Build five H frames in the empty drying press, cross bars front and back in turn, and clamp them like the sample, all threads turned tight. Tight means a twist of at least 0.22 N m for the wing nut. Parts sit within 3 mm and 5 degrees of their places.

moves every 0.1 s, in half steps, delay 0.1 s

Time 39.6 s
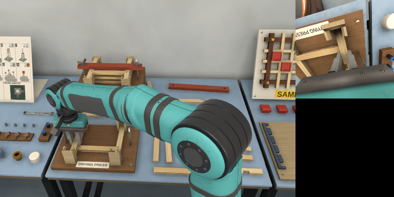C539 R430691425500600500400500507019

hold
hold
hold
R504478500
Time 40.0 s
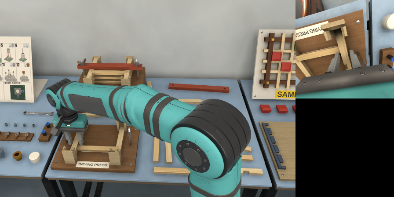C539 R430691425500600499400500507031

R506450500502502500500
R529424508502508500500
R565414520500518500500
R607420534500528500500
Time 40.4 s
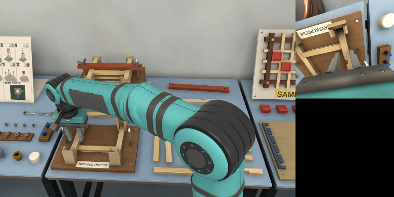C539 R432684426500600500400500509031

R637440545500536500500
R655460551500542500503
R663476552500548500500
R667484555500552500500
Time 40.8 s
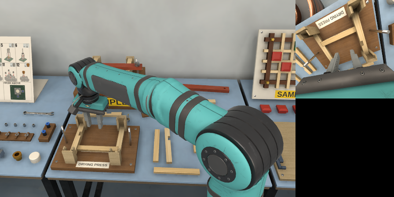C539 R453675433500600499404500528034

R667492553502556499500
R667498555501558497500
R668504555501560497500
R669508555501562497500
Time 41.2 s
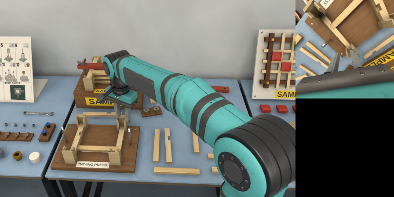C539 R479674442499600500417499555034

R667510554500562497500
R668514554500562497500
R668516555501562499500
R667518555501562498500
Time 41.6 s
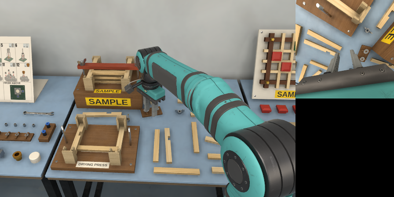C539 R505676451499600499440500580034

R667520554501560498500
R664524555501556498500
R664526555501552498500
R663530555501548498500
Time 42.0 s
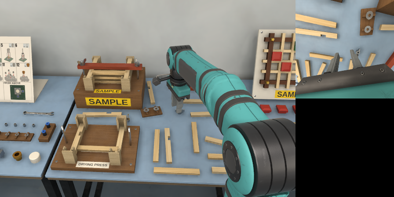C539 R530679459499600500468500595034

R659532554501544498500
R645536547501536496500
R621540538501528496500
R587536528500520498500
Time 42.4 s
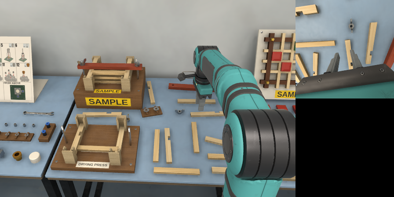C539 R555684468499600500491500600034

R551524516
hold
hold
R502500498500500498500
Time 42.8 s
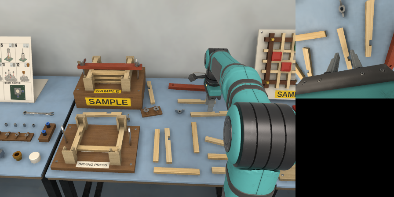C539 R563688471499600500498500600034

hold
R500502498
R498518500
R498536500
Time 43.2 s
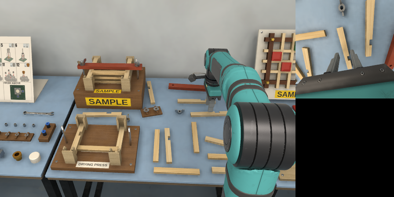C539 R563688471500600500498500600034

R498548500
R498546500
R498536500
R498524498
